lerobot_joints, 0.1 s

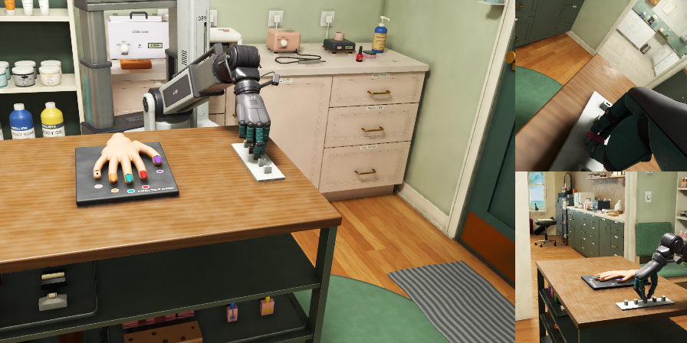R joints 10 118 119 -7 -81 11, 684 -114 37, 1 1 -100, 93 -37 1, 8, tips 15 36 122, 23 58 122, 6 59 123, -8 30 73, -16 31 63. Torso joints 300. Camera 1547 -851 524, -68 59 -44, 63 78 6
{"j1.pos": 9.6, "j2.pos": 117.5, "j3.pos": 118.5, "j4.pos": -7.0, "j5.pos": -80.7, "j6.pos": 11.4, "grip.pos": 8, "thumb_x.pos": 15.1, "thumb_y.pos": 35.6, "thumb_z.pos": 122.0, "index_x.pos": 23.1, "index_y.pos": 57.9, "index_z.pos": 121.9, "middle_x.pos": 6.3, "middle_y.pos": 58.9, "middle_z.pos": 123.1, "ring_x.pos": -8.2, "ring_y.pos": 29.9, "ring_z.pos": 72.8, "little_x.pos": -16.1, "little_y.pos": 31.0, "little_z.pos": 63.3, "t1.pos": 299.7}

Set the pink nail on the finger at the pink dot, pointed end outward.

{"j1.pos": 9.6, "j2.pos": 118.3, "j3.pos": 123.2, "j4.pos": -7.0, "j5.pos": -81.5, "j6.pos": 11.4, "grip.pos": 0, "thumb_x.pos": 15.8, "thumb_y.pos": 44.9, "thumb_z.pos": 118.8, "index_x.pos": 22.5, "index_y.pos": 54.0, "index_z.pos": 121.1, "middle_x.pos": 6.0, "middle_y.pos": 54.3, "middle_z.pos": 121.1, "ring_x.pos": -8.2, "ring_y.pos": 28.9, "ring_z.pos": 68.9, "little_x.pos": -16.2, "little_y.pos": 29.9, "little_z.pos": 59.9, "t1.pos": 299.7}
